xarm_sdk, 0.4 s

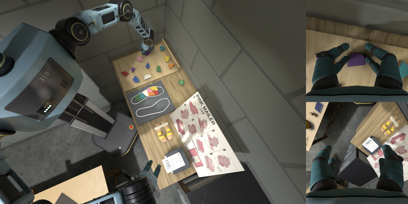R 552 -112 358, 0 0 -100, 0 100 0, 112, tips 19 -66 131, 19 66 131, -19 66 131, -19 -66 131. L 95 681 32, -29 17 -94, 50 86 0, 35, tips 19 26 130, 19 -25 130, -19 -29 131, -19 28 131. Base. Camera 561 -11 975, -20 30 -93, 89 45 -5
right.set_servo_cartesian([551.7, -112.4, 357.7, -179.9, -0.1, 180.0])
right.set_gripper_position(850)
right.move_thumb(18.6, -65.9, 131.2)
right.move_index(18.6, 65.7, 131.2)
right.move_middle(-18.6, 65.7, 131.2)
right.move_ring(-18.6, -65.7, 131.2)
left.set_servo_cartesian([95.2, 681.3, 32.2, 179.9, -19.8, 149.8])
left.set_gripper_position(264)
left.move_thumb(18.6, 25.6, 130.4)
left.move_index(18.6, -25.3, 130.4)
left.move_middle(-18.6, -28.9, 130.9)
left.move_ring(-18.6, 28.5, 130.9)
base.move(0.0, 0.0, 0.0)

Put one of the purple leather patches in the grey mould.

right.set_servo_cartesian([551.8, -112.4, 357.8, -180.0, -0.1, 180.0])
left.set_servo_cartesian([105.3, 632.6, 68.4, 179.3, -17.7, 159.6])
left.set_gripper_position(263)
left.move_thumb(18.6, 25.1, 130.3)
left.move_index(18.6, -24.8, 129.9)
left.move_middle(-18.6, -25.7, 130.1)
left.move_ring(-18.6, 25.3, 130.1)
base.move(0.1, -0.1, 0.0)
